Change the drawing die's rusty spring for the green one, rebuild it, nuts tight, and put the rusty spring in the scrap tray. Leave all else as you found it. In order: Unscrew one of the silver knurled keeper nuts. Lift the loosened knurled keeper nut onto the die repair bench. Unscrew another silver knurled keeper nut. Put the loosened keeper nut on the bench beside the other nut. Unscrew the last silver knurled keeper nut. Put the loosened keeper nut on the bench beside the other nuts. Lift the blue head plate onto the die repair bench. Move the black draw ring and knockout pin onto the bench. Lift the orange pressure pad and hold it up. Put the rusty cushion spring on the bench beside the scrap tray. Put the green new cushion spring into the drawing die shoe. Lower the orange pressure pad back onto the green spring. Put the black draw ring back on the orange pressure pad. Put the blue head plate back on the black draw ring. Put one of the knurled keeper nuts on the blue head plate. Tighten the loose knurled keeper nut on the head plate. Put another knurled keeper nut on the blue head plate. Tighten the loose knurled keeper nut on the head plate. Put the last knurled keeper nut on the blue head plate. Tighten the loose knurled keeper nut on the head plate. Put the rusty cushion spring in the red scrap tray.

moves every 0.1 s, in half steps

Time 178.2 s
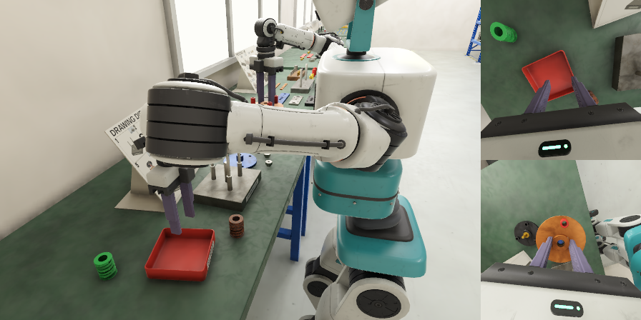C528 R520583522500600500563500423044e584538553 L456615390501600500535499594054e484525324

L402498460e497508500
L404500462e493508510
L404502462e488512517
L402502460e484514524
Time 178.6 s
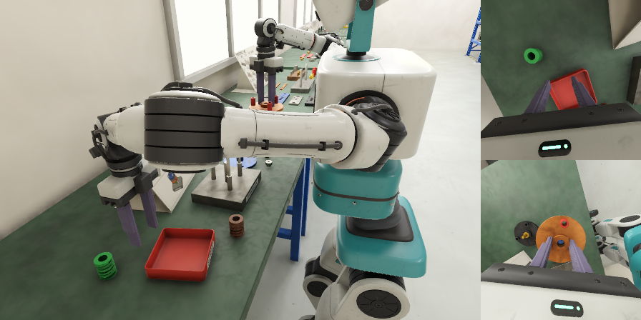C528 R520583522500600500563500423044e584538553 L438615383501600500535499594054e482527326

L404502462
L409504465
L426508471
L445508480
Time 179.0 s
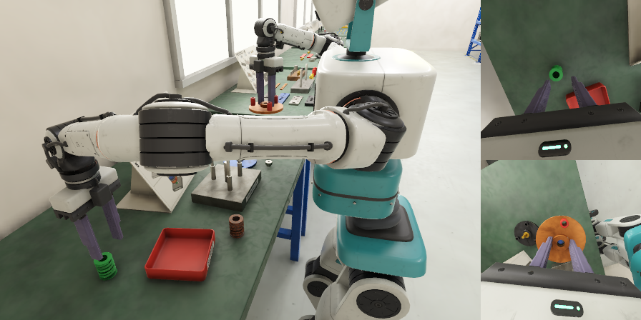C528 R520583522500600500563500423044e584538553 L417616374501600500535499594054e478532333

L466506488
L483506494
hold
hold
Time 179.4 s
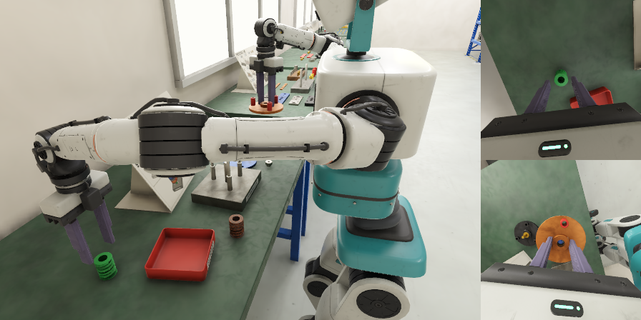C528 R520583522500600500563500423044e584538553 L414617373501600500535500594054e477534335

hold
L501514499
L501528499
L501540499
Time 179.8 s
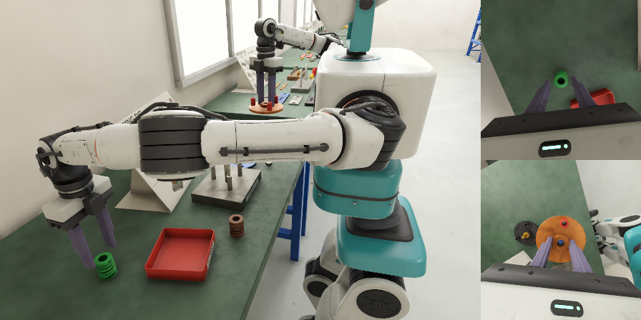C528 R520583522500600500563500423044e584538553 L414620373500600500535500594054e476536335

L500542500
L501534499e498508504
L501522499501502501460
L501510501501502501460
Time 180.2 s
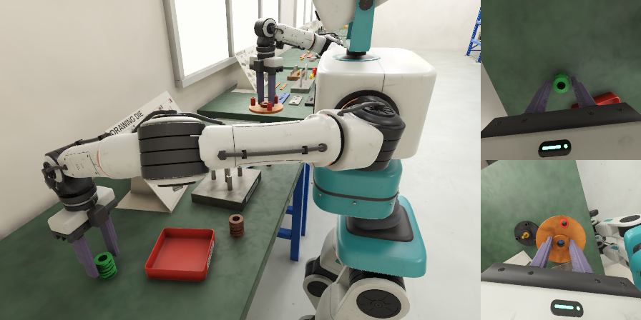C528 R520583522500600500563500423044e584538553 L414628373500600500536500593054e476538336

L500504500500500500460
hold
L501500499
L501500499500500500461
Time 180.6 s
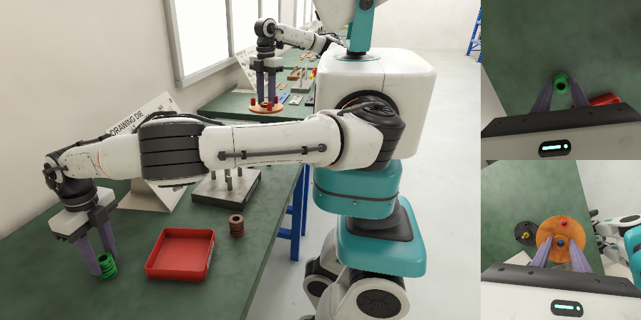C528 R520583522500600500563500423044e584538553 L414628373500600500536500593039e476538336

hold
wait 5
L501482499
L503460500
L504430507
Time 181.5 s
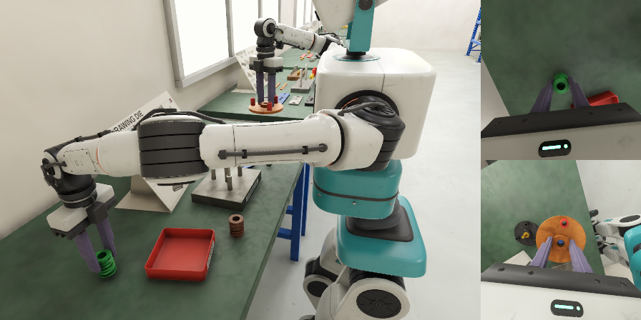C528 R520583522500600500563500423044e584538553 L414626373500600500536500593039e476537335

L512410513
L523402528e513446499
L536408541e513448502
L546418552e511456506
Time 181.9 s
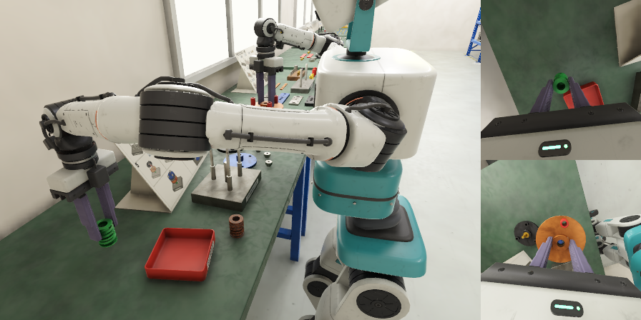C528 R520583522500600500563500423044e584538553 L418607378500600500536500593039e479527335

L555428561e510460510
L559440568e508462517
L561448574
L566456576
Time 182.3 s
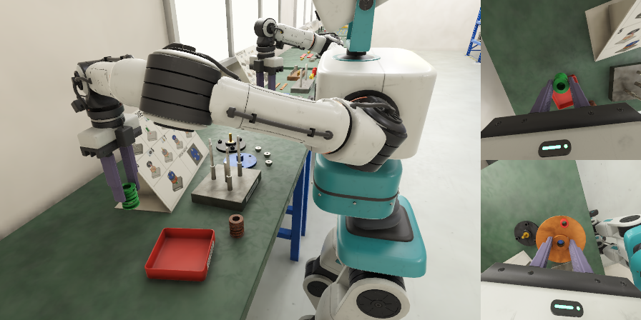C528 R520583522500600500563500423044e584538553 L431591394500600500536500593039e481518338

L565462578
L567470580e504470540
L568474579e506468544
L570478580
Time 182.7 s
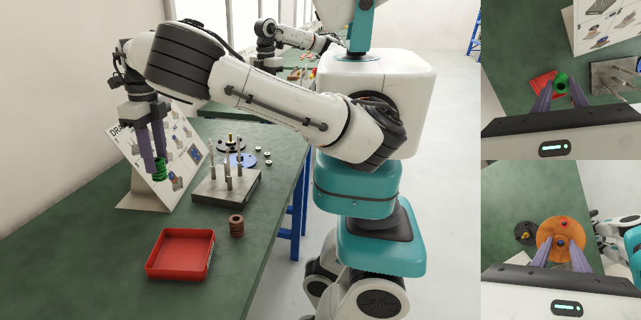C528 R520583522500600500563500423044e584538553 L446584412500600500536500593039e481512346

L568480581
L568484581
L570486583e509478563
L572490583e513478567
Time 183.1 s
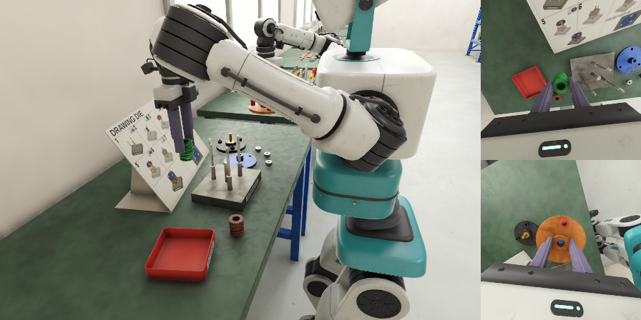C528 R520583522500600500563500423044e584538553 L460580431500600500536500593039e482507359

L571492581e513484570
L568492581e513490570
L567494580e518492571
L559496568
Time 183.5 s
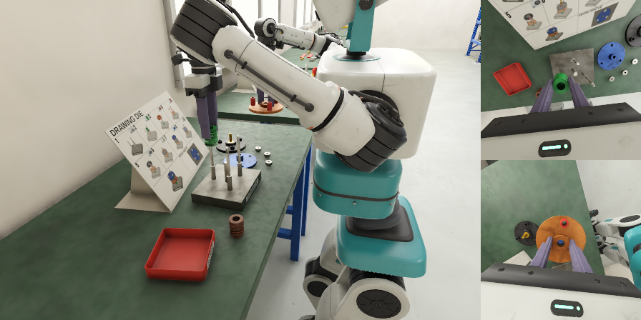C528 R520583522500600500563500423044e584538553 L474579447500600499536500593039e486505375

L546496555
L530498535
L518500519
hold
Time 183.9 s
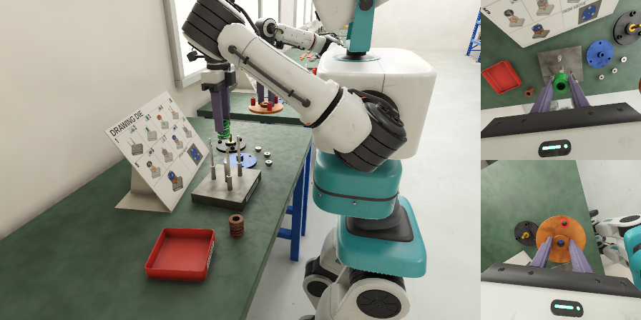C528 R520583522500600500563500423044e584538553 L483579458500600500536500593039e488505383

hold
hold
L500516497
L499536499
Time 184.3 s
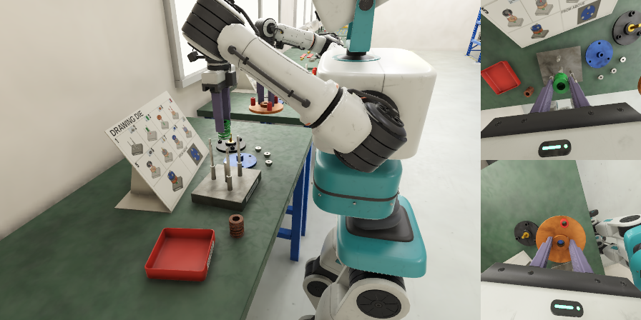C528 R520583522500600500563500423044e584538553 L483581458500600500536500593039e488505383

L499556499e491516508
L501568499
L501568499
L501556499
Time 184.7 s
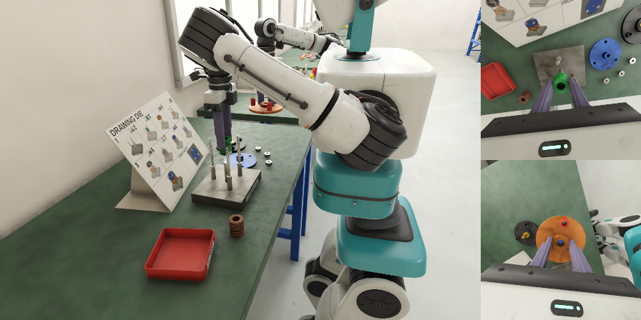C528 R520583522500600500563500423044e584538553 L483595458500600500536500593039e485510385

L501538499
L501524499
L501518499
L501516499
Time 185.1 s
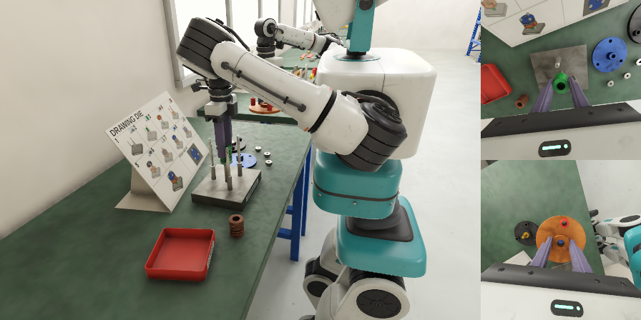C528 R520583522500600500563500423044e584538553 L483602458500600500536500593039e484514386

L500508500
hold
hold
L501498499
L501500499
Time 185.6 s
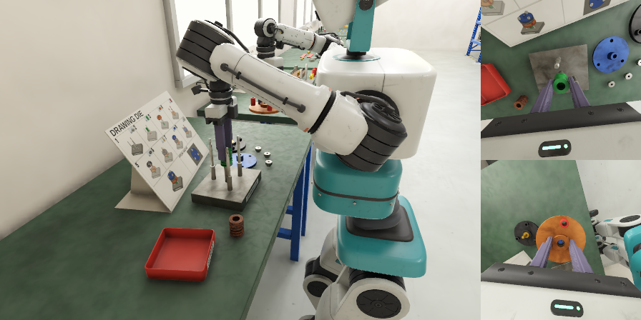C528 R520583522500600500563500423044e584538553 L483603458500600500536500593039e483514386

L500508497e503498503
L500520497
L500532500
L500540500
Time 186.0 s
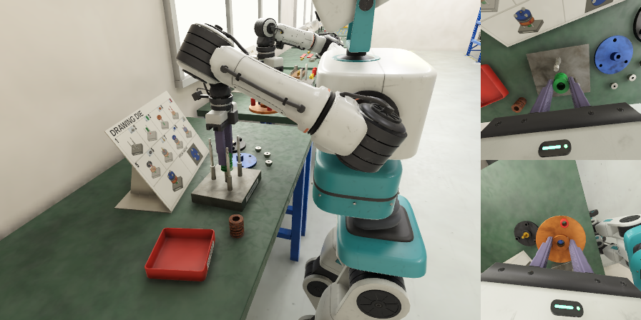C528 R520583522500600500563500423044e584538553 L482609458500600500536500593039e483516387

L501542499
L501540499
L501532499
L501522499
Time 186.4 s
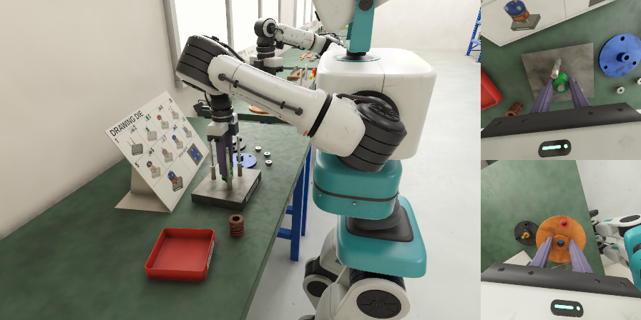C528 R520583522500600500563500423044e584538553 L483617458500600500536500593039e482520388

L501514499e503498506
L501508499e503498506
L500504500
L500504497500498500515
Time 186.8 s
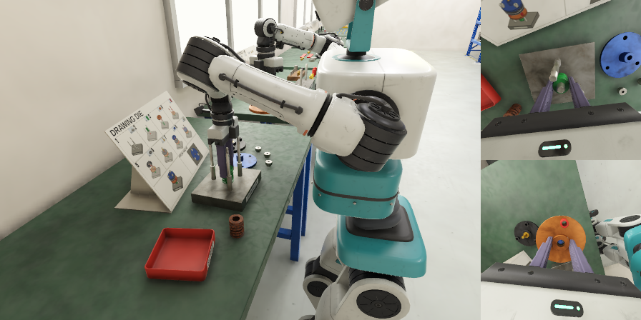C528 R520583522500600500563500423044e584538553 L483619458500600500536500593039e482521389

L499502499
hold
hold
L501500499
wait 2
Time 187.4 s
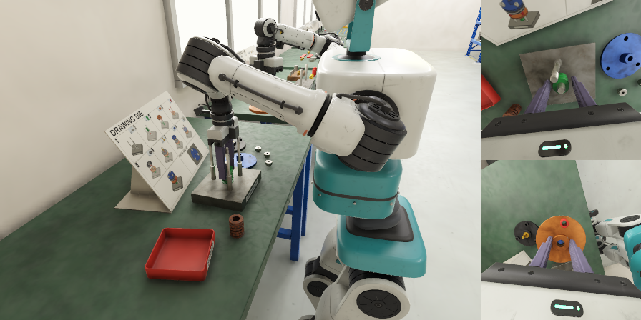C528 R520583522500600500563500423044e584538553 L483619458500600500535500594054e482521389

hold
L501482499
L501462499
L500436500
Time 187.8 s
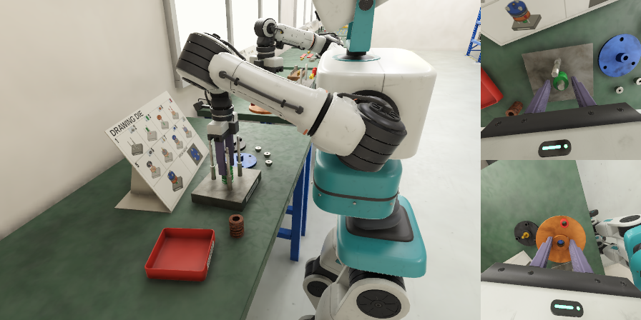C528 R520583522500600500563500423044e584538553 L483614458500600500535500594054e482519388

L499416499
L501404499e516454485
R500492497 L501402499e520454486
R493492487 L501416499e516466491
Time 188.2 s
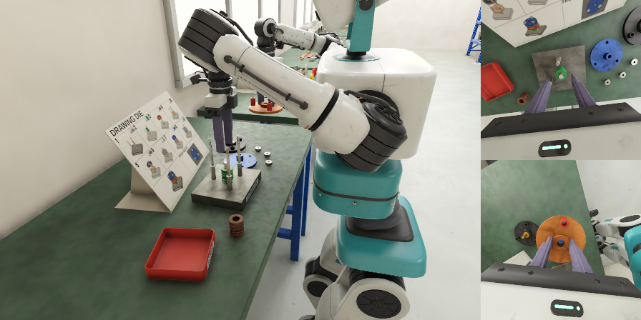C528 R520583521500600500563500423044e584538553 L483593458500600500535500594054e485510385

R485492473 L500436494e510476490
R475492455 L496456481
R466492441 L495472463
R457490425 L492482436
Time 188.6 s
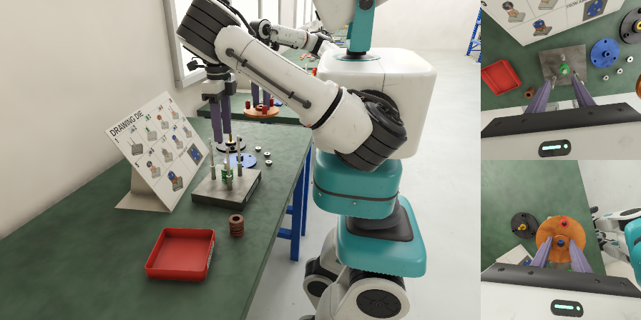C528 R513583511500600500563500423044e575535552 L482584453500600500535500594054e486506380

R452490416 L487486413
R448492409 L486490401e496486405
R448492409e411470463 L488494396e502488402
R449492411e414470458 L488494396e504496403
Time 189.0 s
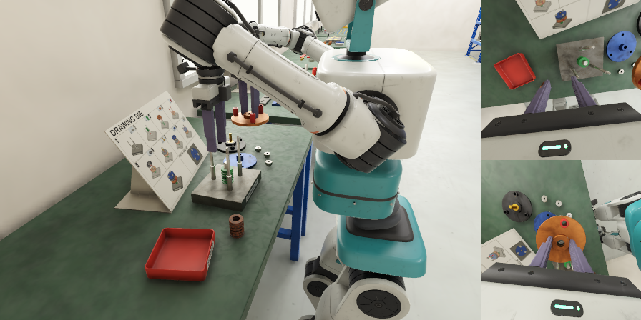C528 R503583494501600500563500423044e555530546 L479583434500600501535499594054e485503359

R448490412e415474451 L488496396e507504403
R446492411e417478444 L488496396e512510401
R448492409e421480440 L486496395e517516401
R452492416e431484438 L488498396e523520405
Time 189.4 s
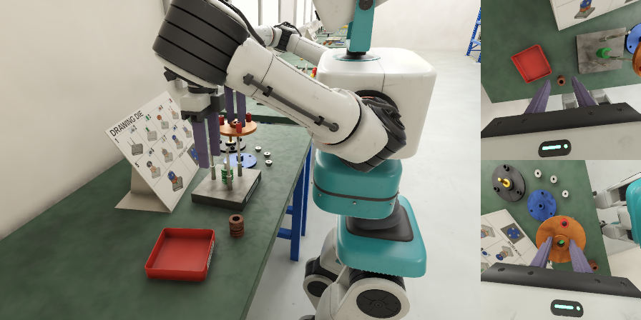C528 R491583472501600500563500423044e536525533 L476582408500600501535499594054e488505337

R457490425e441488440 L488498396e528526408
R465490439e456490451 L489498403e532530415
R473492454e469492461 L489498412e532530426
R482492473e482494475 L492500433
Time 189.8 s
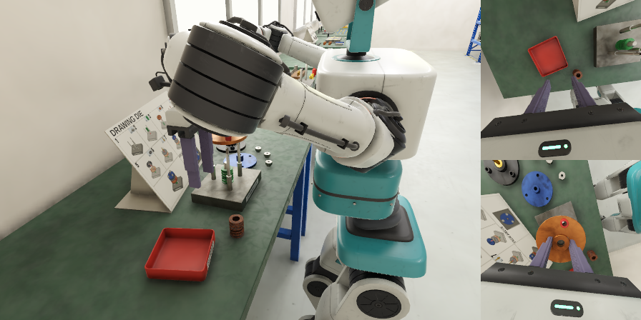C528 R484583459500600500563500423044e526524522 L474582388500600501535499594054e495512317

R489492486e492496488 L496500457
Re497496494 L499500479
R500490500
hold
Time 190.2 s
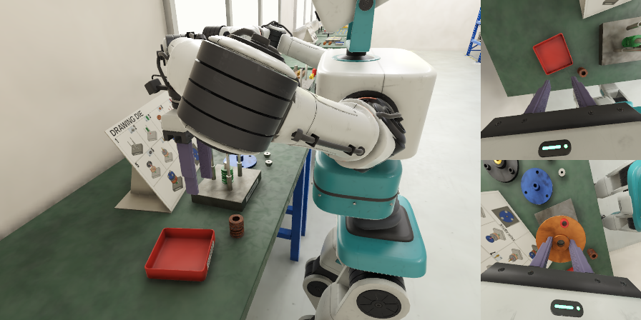C528 R483583458500600500563500423044e524523520 L474582384500600500535500594054e498514312

hold
hold
R501492499
R501496499
R501504499
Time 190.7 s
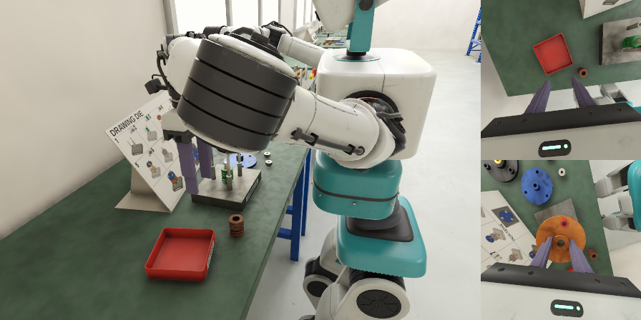C528 R483584458500600500563500423044e524523520 L474582384500600500535500594054e498514313

R500510500
R500510500500502500500
R503508500
R503506500
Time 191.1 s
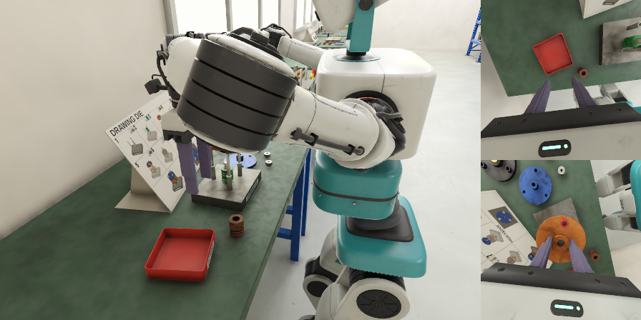C528 R483587458500600500563500422044e524525521 L474582384500600500535500594054e498514313

R500502500
hold
hold
hold
R501502499
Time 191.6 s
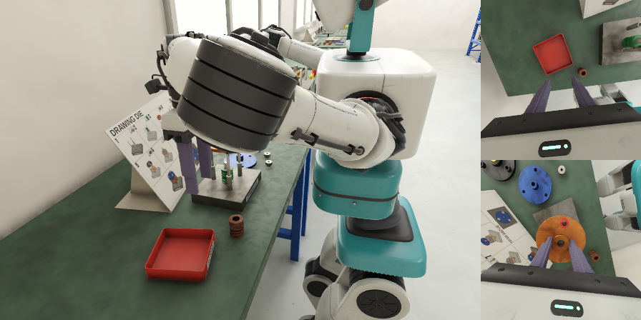C528 R483589458500600500563500422044e524526521 L474582384500600500535500594054e498514313

R501516499
R503530500
R501534501
R501538499
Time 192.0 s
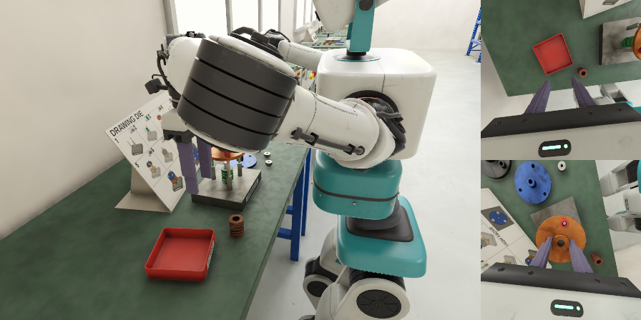C528 R483597458500600500563500422044e523529521 L474582384500600500535500594054e498514313

R500538497
R501538499
R501536499
R501526499
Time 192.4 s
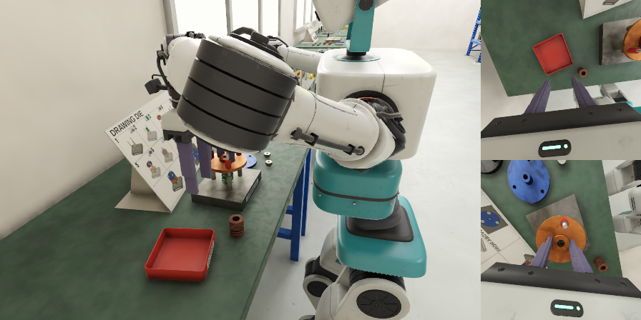C528 R483607458500600500563500422044e522534522 L474582384500600500535500594054e498514313

R500518497
R500508497
R499502499
R499498499
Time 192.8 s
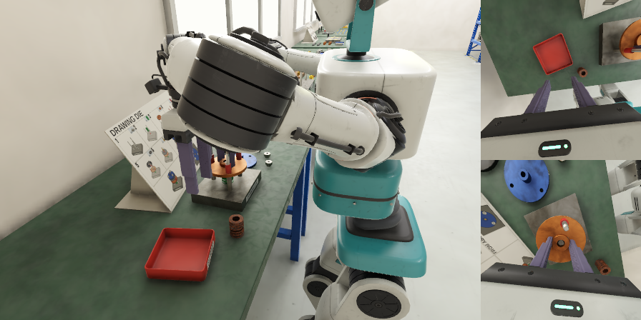C528 R483610458500600500563500422044e522536522 L474582384500600500535500594054e498514313

R501506499500500500512
hold
hold
hold
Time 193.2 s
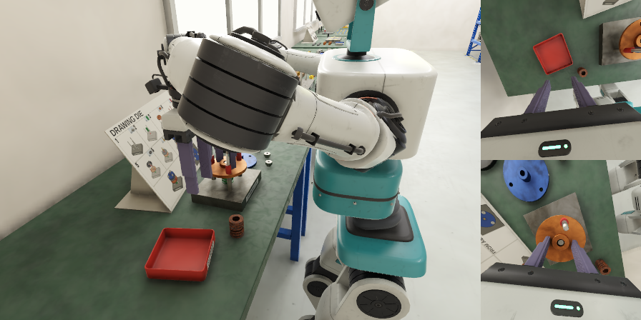C528 R482610458500600500563500422056e522537522 L474582384500600500535500594054e498514313

hold
R501502501500500500500
hold
hold
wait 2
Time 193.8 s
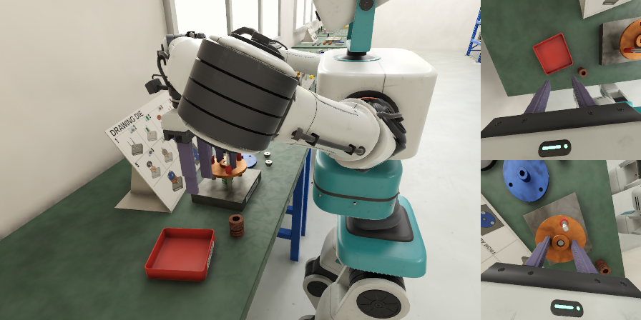C528 R483611458500600500563500422056e522537522 L474582384500600500535500594054e498514313

R501502501e501494501
hold
hold
hold
hold
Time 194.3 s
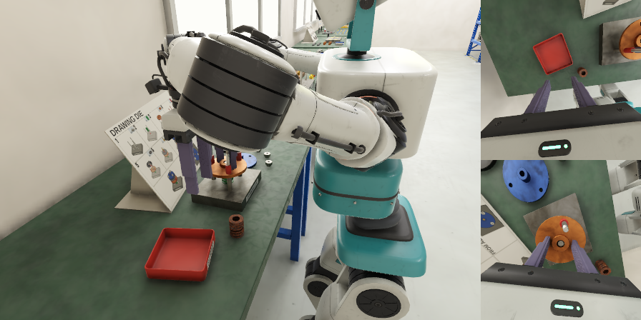C528 R483611458500600500563500422056e522536522 L474582384500600500535500594054e498514313

R500482500
R500460500
R500432500
R500414500
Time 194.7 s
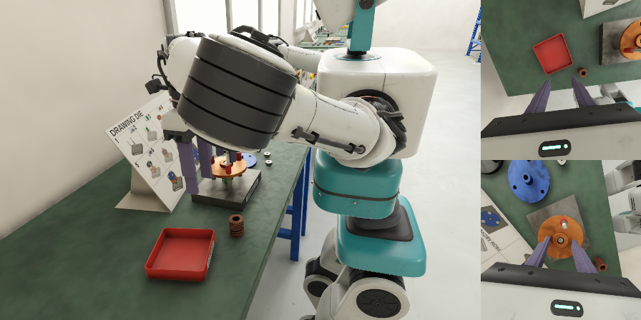C528 R483602458500600500563500422056e523532522 L474582384500600500535500594054e498514313

R500414500
R500426503
R500446514
R499462531
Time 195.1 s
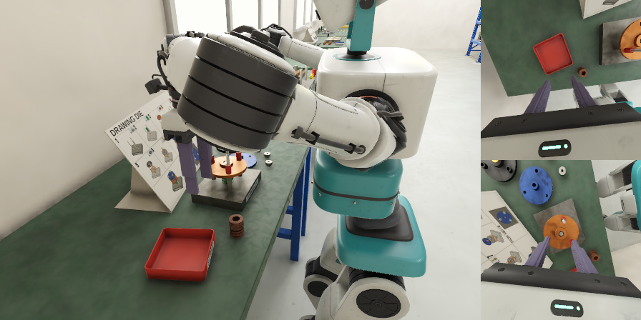C528 R483586459500600500563500422056e525525522 L474582384500600500535500594054e498514313

R501476559
R502484586500500500504
R501490600
R500494605e554506548
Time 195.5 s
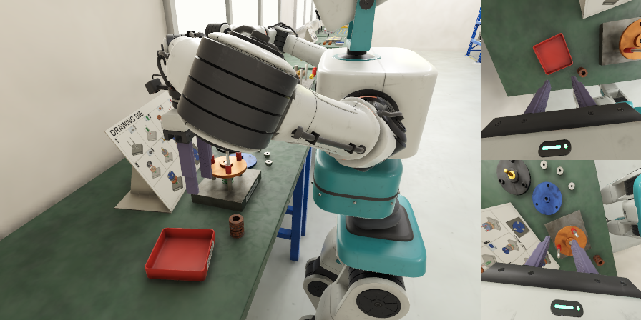C528 R483582476500600499563500422056e533526531 L474582384500600500535500594054e498514313

R501496606
R502498608
R502500608
R501502606
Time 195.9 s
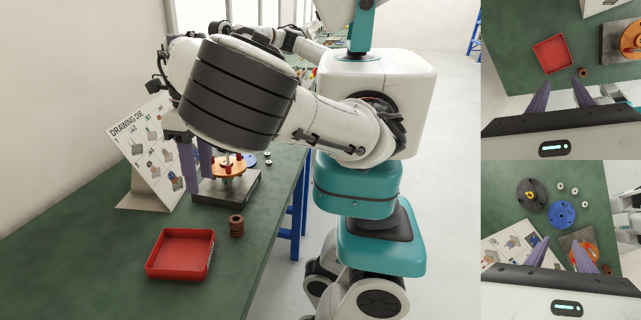C528 R483582500500600499563499422060e545529541 L474582384500600500535500594054e498514313

R500508605
R502514605
R502524602
R501536598e532514517
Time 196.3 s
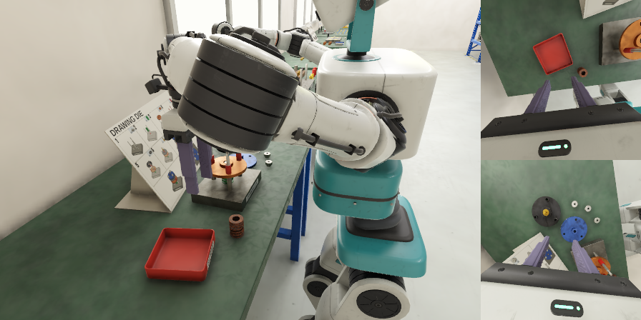C528 R483585523500600499563499422060e553533546 L474582384500600500535500594054e498514313

R500554591
R500566579
R501580562
R500586544501498501500
